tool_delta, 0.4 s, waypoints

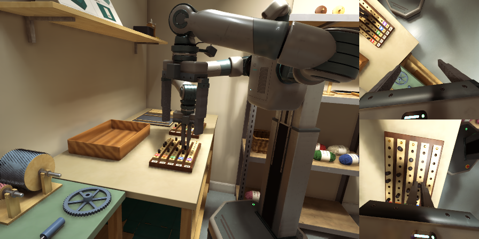R 48 390 965, 0 100 0, 97 0 -23, 11. L 12 163 572, 0 100 1, 64 0 -77, 128. Base. Camera 1229, 1 26 97, 100 -5 0

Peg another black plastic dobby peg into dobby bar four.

R500500505500500499496 L500500500500499501500 B500500500
